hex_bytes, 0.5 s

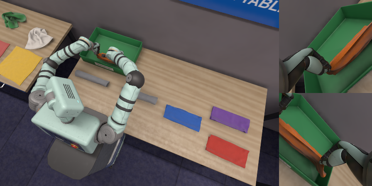R -142 987 616, -5 99 -11, 38 12 92, 0, tips 13 32 105, 14 44 106, 4 42 106. L -319 1010 700, -5 99 -11, -38 -12 -92, 0, tips 9 -33 104, 16 -34 102, 3 -44 106. Base. Camera 1122, 0 94 34, 100 0 0

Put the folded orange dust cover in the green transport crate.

7FF74F8C0885806804FFF8008008008008008008008008008028A08B476B803800FFF800800800800800800800800800800800800
